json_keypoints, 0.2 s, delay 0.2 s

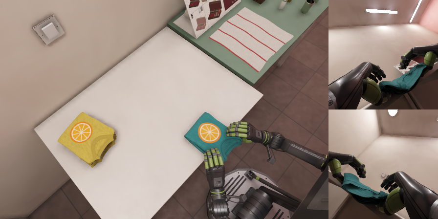R 387 -47 26, 74 59 -32, 25 20 95, 40, tips 15 20 124, 21 75 125, 4 76 125, -12 73 122, -28 75 109. L 383 68 26, 74 -59 -32, -26 19 -95, 40, tips 15 -20 124, 21 -74 125, 4 -75 125, -13 -72 122, -28 -74 110. Base. Camera 367 337 942, 33 -26 -91, -70 -72 -4
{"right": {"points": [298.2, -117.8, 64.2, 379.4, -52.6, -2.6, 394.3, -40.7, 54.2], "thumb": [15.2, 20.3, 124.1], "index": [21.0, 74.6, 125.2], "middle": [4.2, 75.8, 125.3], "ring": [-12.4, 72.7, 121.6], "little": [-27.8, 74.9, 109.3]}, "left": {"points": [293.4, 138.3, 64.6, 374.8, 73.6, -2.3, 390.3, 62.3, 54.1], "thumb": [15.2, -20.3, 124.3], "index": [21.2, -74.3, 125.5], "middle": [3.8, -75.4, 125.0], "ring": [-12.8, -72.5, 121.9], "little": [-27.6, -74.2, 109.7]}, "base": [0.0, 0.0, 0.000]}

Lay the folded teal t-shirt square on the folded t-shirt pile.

{"right": {"points": [295.5, -114.8, 79.3, 375.9, -53.9, 10.0, 391.2, -42.7, 54.3], "thumb": [15.2, 26.8, 123.8], "index": [21.0, 67.2, 125.4], "middle": [4.2, 68.0, 125.3], "ring": [-12.4, 67.8, 121.6], "little": [-27.8, 70.1, 109.3]}, "left": {"points": [290.6, 134.9, 79.1, 371.1, 74.9, 9.2, 387.0, 64.1, 53.1], "thumb": [15.6, -26.7, 124.0], "index": [21.2, -67.5, 125.5], "middle": [3.9, -67.6, 125.0], "ring": [-12.8, -67.6, 121.8], "little": [-27.6, -69.4, 109.6]}, "base": [0.1, 0.0, 0.000]}
